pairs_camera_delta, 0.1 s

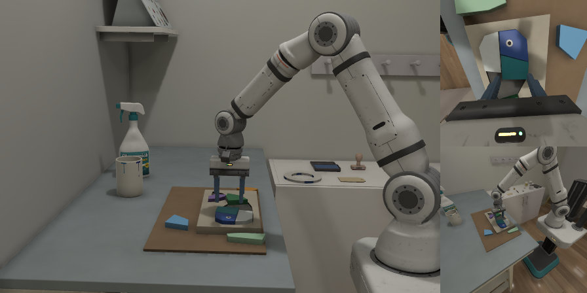R 26 149 1344, -1 98 22, -100 -3 6, 58. Base. Camera 509, 1 -98 -22

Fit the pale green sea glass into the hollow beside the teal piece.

position x=+8 y=+2 z=-27 rotation rx=+0.2 ry=-15.1 rz=-3.4 grip=-14 | base forward=+0 left=+0 turn_left=+0.0
